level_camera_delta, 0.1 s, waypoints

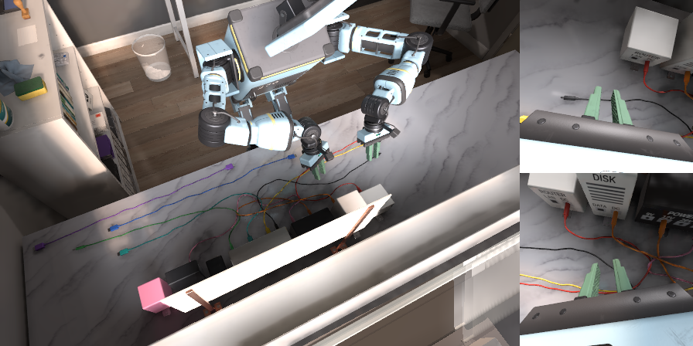R 223 982 562, 32 91 -28, -65 -1 -76, 25. L 429 969 633, 18 91 -38, -91 0 -42, 19. Base. Camera 1069, 0 87 50, 100 0 0

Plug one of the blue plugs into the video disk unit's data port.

R470501541502458500500 L500500500500501500500 B500499500
